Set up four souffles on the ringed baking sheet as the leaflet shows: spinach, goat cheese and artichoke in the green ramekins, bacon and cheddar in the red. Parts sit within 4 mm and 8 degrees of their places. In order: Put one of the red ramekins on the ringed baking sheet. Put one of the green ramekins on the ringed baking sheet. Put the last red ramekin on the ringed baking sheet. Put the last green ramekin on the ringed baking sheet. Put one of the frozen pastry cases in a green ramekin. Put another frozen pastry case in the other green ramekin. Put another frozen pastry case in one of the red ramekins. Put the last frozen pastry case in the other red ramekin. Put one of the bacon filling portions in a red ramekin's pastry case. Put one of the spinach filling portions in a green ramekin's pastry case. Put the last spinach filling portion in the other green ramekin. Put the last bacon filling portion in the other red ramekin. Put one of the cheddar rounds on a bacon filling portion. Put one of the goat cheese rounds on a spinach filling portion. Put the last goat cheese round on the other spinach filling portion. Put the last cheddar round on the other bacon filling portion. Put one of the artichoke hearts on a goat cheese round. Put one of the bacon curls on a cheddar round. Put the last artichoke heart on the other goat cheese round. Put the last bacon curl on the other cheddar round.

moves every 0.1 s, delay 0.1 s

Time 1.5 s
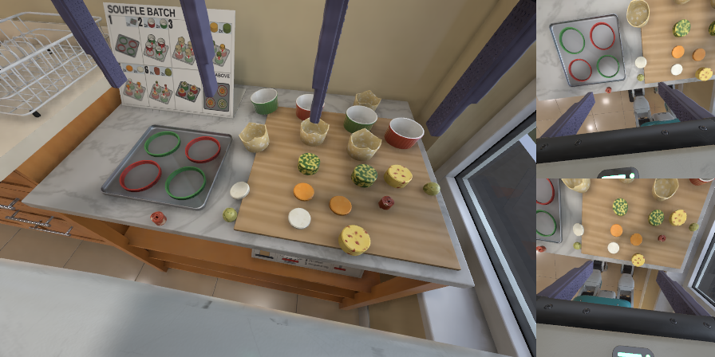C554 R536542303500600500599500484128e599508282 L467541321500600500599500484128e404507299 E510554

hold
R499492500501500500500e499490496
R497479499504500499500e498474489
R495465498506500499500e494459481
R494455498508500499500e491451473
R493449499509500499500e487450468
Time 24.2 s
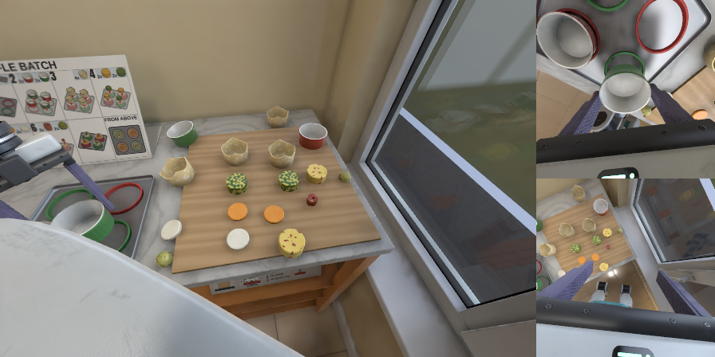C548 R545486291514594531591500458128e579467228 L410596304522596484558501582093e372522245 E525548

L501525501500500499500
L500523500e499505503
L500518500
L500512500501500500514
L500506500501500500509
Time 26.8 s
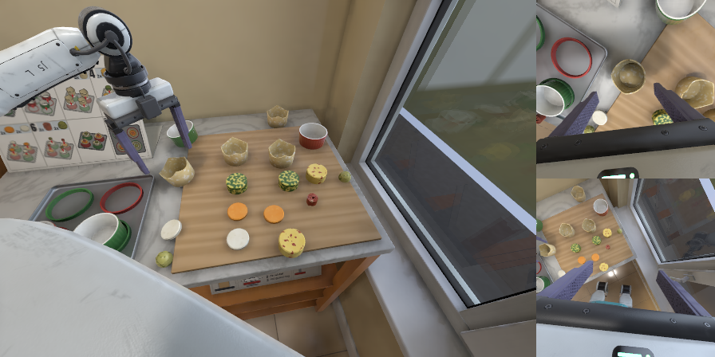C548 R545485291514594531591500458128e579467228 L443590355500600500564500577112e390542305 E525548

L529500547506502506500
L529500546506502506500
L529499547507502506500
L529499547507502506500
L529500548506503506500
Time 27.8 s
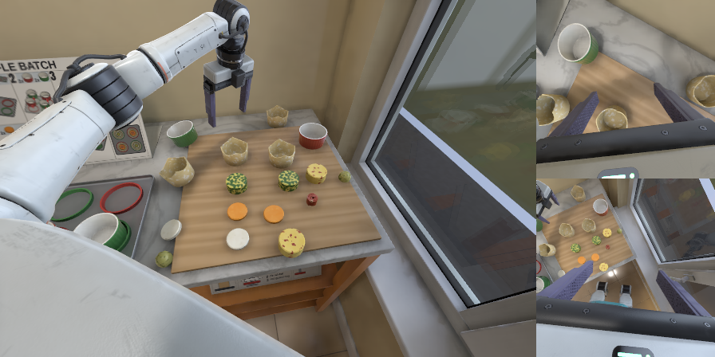C548 R545485291514594531591500458128e579466228 L473590401480597517569501573112e442539330 E525548

L501499506
hold
hold
B500500499
B500500491
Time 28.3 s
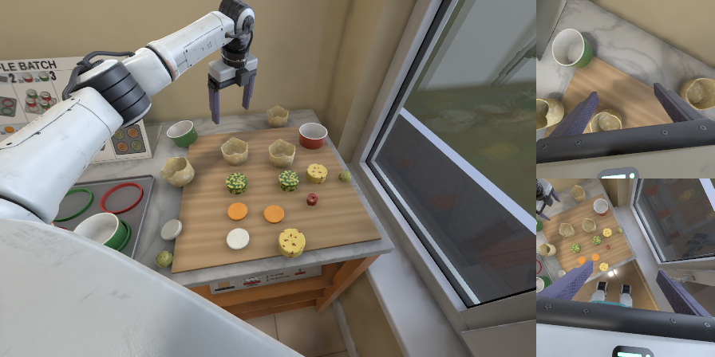C548 R545485291514594531591500458128e579467228 L473590402480596519569500572112e442539330 E525548

B500500476
L501500500 B500500459
R502500499 L502500500 B500500446
L502500500 B500500438
L501499500 B500500434
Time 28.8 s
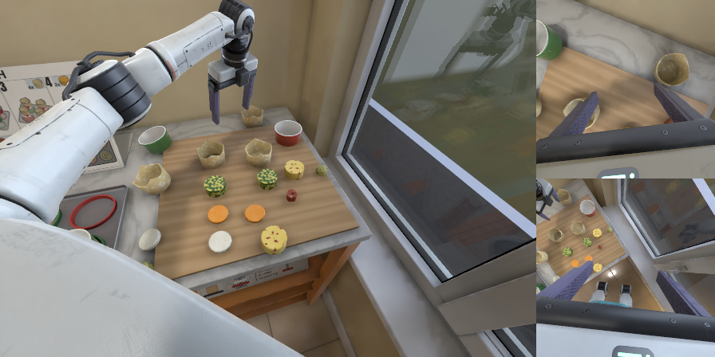C548 R545485290514594531591500458128e579467227 L474590402481596519569500572112e443539330 E525548

B500500436
B500500443
B500500454
B500500468
L499500500 B500500485
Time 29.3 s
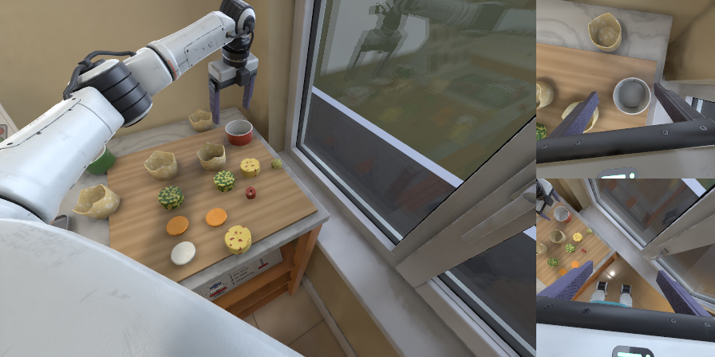C548 R545485290514594531591500458128e579467228 L474590402480596519569500572112e443539330 E525548

R499500501 L497500500
L497501500
hold
hold
hold
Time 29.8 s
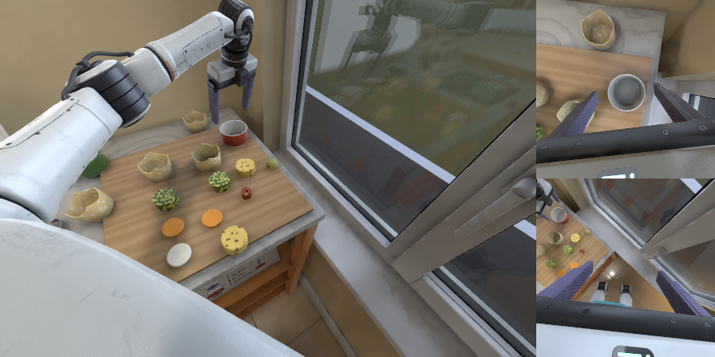C548 R545485291514594531591500458128e579467228 L473590402480596519569500572112e442539330 E525548

hold
L500509500
L499519500500500500494
L499525500
L499526500
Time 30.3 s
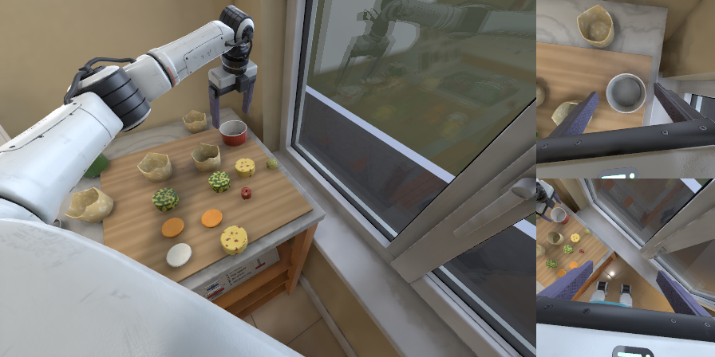C548 R545485291514594531591500458128e579467228 L473597402480596519569500572112e441542330 E525548

L500525500
L500522500500500500479
L500517500
L500515500
L500516500
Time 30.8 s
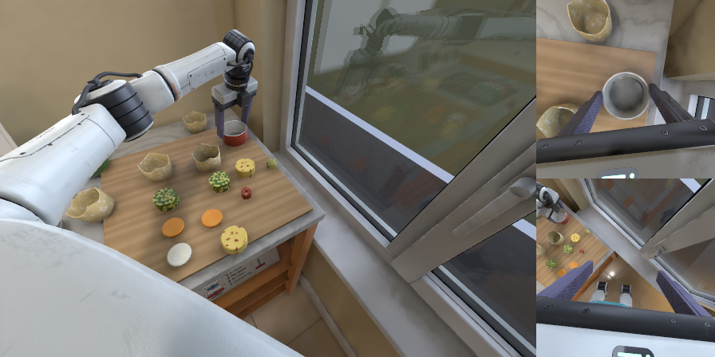C548 R545485290514594531591500458128e579467228 L473605403480596520569499572094e441546330 E525548

hold
hold
hold
L500497500
L499482500
L499464500
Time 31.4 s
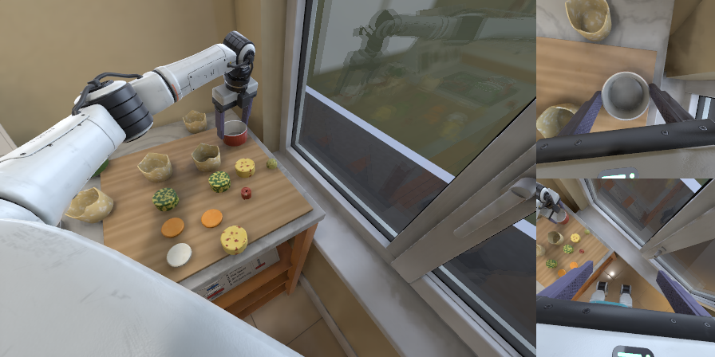C548 R545486291514594531591500458128e579466227 L473603402480596519569500572094e441545329 E525548

L497455499500499500500
L485460498500495500500
L470470497500491500500
L455484495500488500500
L447494494500486500500
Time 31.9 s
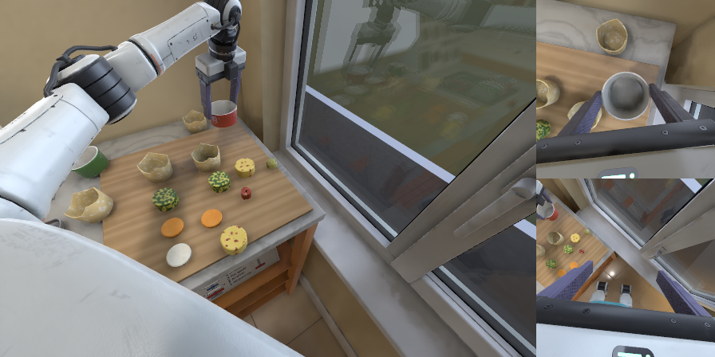C548 R545485291514594531591500458128e579467228 L460585401478596517560500580094e434537329 E525548

L445500494500485500500
L445500493499485501500
L446500490499485501500
L447499486500484500500
L448500480500482500500
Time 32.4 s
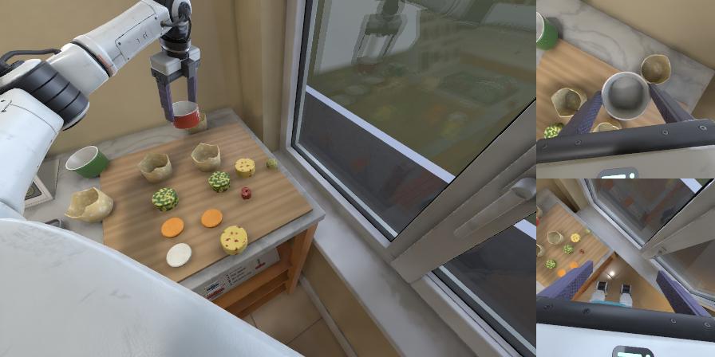C548 R545485291514594531591500458128e579467228 L431585395474596509534500594094e416538323 E525548

L451500474500481500500
L455499468499482500500
L459499463499482500500
L462500459499481500500
L465500457499481500500
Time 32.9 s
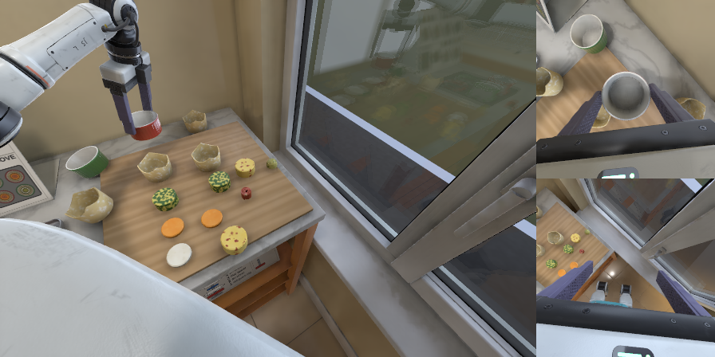C548 R545485291514594531591500458128e579467228 L406585377473596500499500600094e396539311 E525548

L468499455499481500500
L471499453499481500500
L473500451499481500500
L475500450499482500500
L477500449499482499500
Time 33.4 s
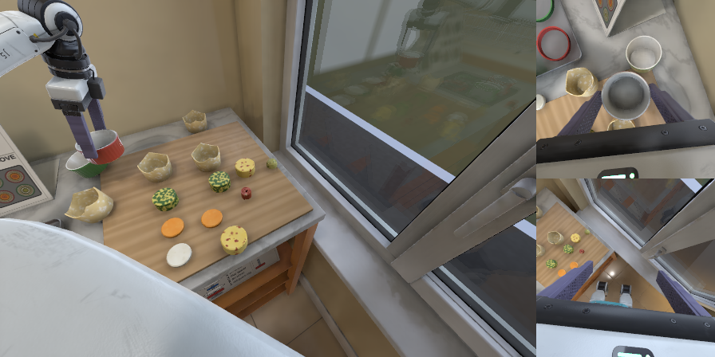C548 R545485291514594531591500458128e579467228 L390585351474596491465500594094e379536290 E525548

L478500448499482499500
L478500448499482499500
L479500448499482499500e488476450
L479500449499482500500e494466449
L479499449500482500500e501460449
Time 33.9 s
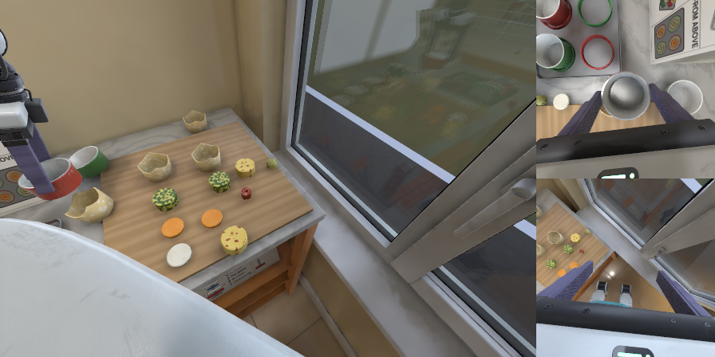C548 R545486291514594531591500458128e579467228 L378585323479596482435500576094e372523263 E525548

L479498449500482500500e506464450
L479500450500482500500
L481508453499483499500
L484516459499486499500
L489521474500491500500
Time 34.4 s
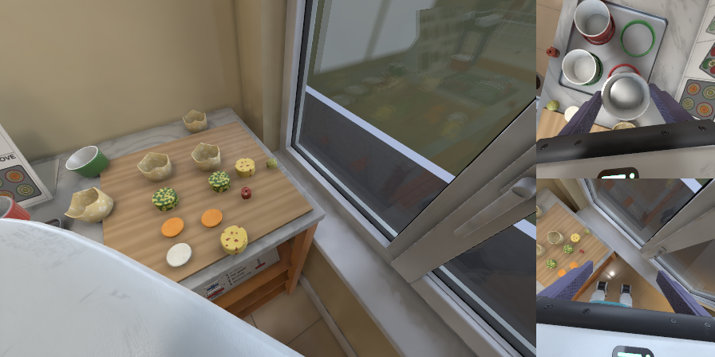C548 R545485291514594531591500458128e579467228 L368589297487596476414501552094e375511238 E525548

L495522488500496501500
L498514497
hold
hold
hold
hold
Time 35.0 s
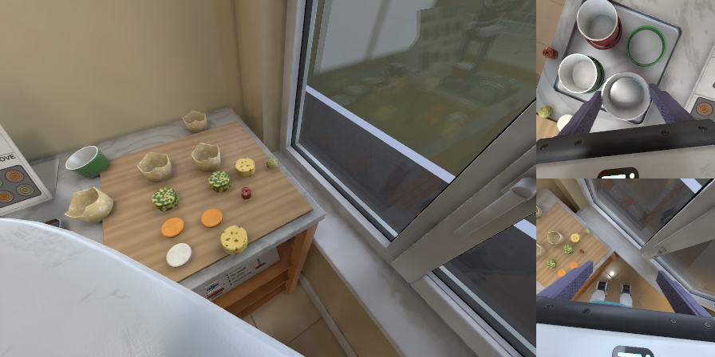C548 R545485291514594531591500458128e579467228 L366595294487596476413500549094e375512237 E525548

L500509500
L500519500e497507503
L500522500e496509504
L500520500
L501516500
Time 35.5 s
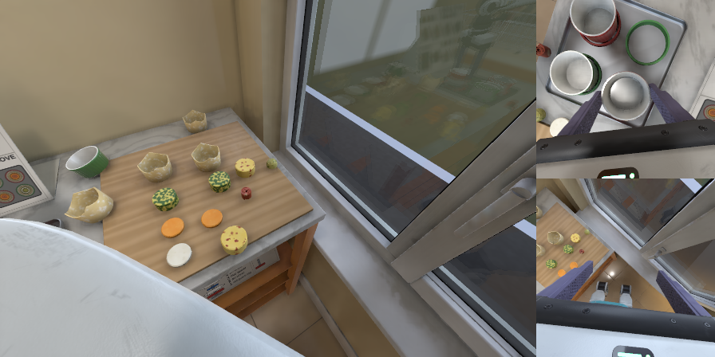C548 R545486291514594531591500458128e579467228 L366604293487596476413501549094e374515239 E525548

L500511500500500500514
L500505500500500500508
hold
hold
hold
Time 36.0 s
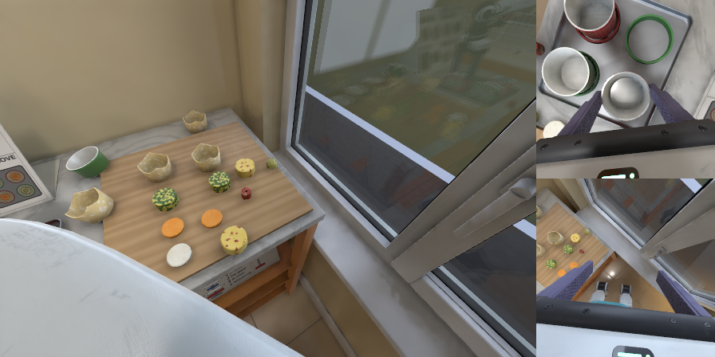C548 R545486291514594531591500458128e579467228 L366607293487596476413500549102e374515240 E525548

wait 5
L501500500
hold
hold
hold
L500487499
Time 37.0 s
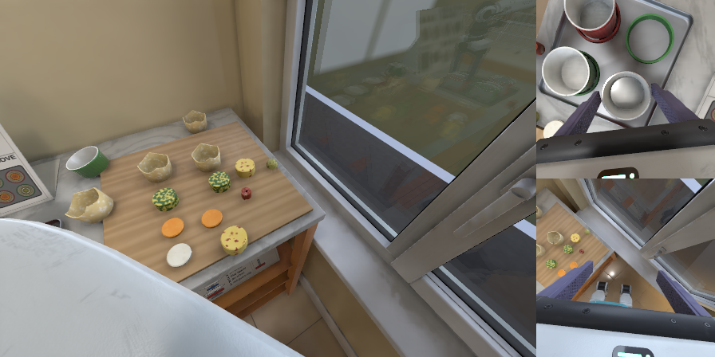C548 R545486291514594531591500458128e579467228 L367607293487596476413500549102e374515240 E525548

L500474500500500500510
L503466505501501500500
L506465511501503499500
L513475525501506499500e497502515
L519488540502508498500e493509531
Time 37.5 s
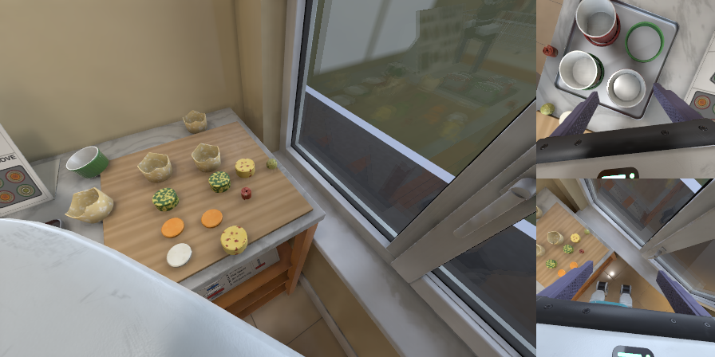C548 R545485291514594531591500458128e579467228 L369591299487597478415500553112e375513240 E525548

L522497547502510498500e492513538
L522500548503510498500
L517500550504511497500
L511500552503511497500
L503501552503511498500
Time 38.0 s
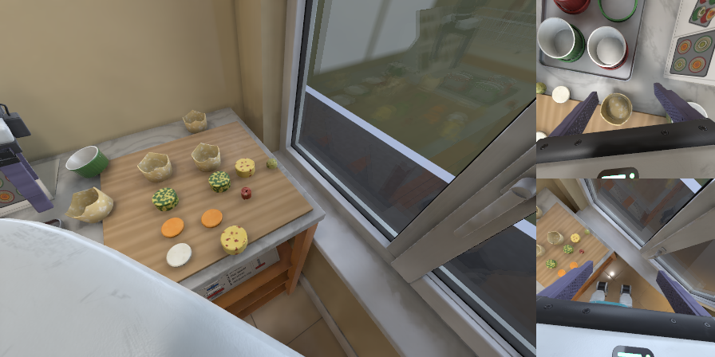C548 R545485291514594531591500458128e579467228 L379590326488598485427501568112e372520262 E525548

L495501552504511497500
L486500551504511497500
L481500550504511498500
L478502548503511498500
L477504544503510498500
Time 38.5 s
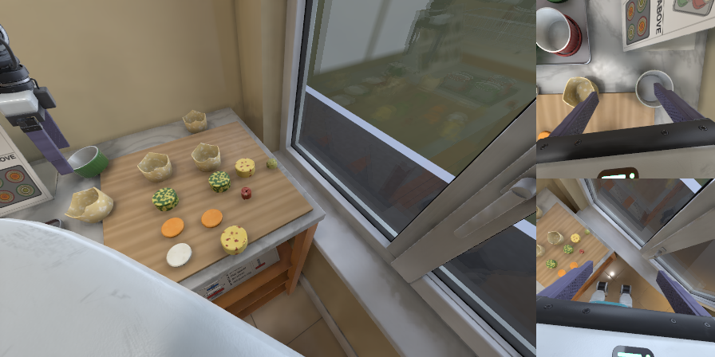C548 R545485291514594531591500458128e579467228 L372590353492599493443502582112e376532284 E525548

L483508533503507499500
L489511520502504500500
L493507510501502501500
hold
hold
